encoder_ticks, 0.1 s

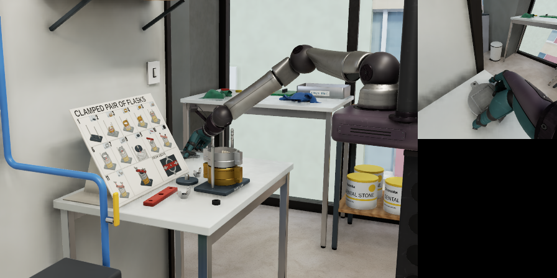R joints 28 87 47 65 45 -34 -33, 799 -45 14, 47 34 -81, 60 -80 1, 71, tips 15 -12 123, 15 104 124, 6 44 74, -10 40 66, -22 39 60. Torso joints 703. Camera -390 1562 482, 55 -81 -20, -83 -56 0
2363,3034,2587,2784,2558,1659,1671,71,15,-12,123,15,104,124,6,44,74,-10,40,66,-22,39,60,703

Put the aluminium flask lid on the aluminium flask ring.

2359,3045,2585,2774,2548,1661,1678,71,15,-11,123,15,106,124,6,44,74,-10,40,66,-21,39,59,703
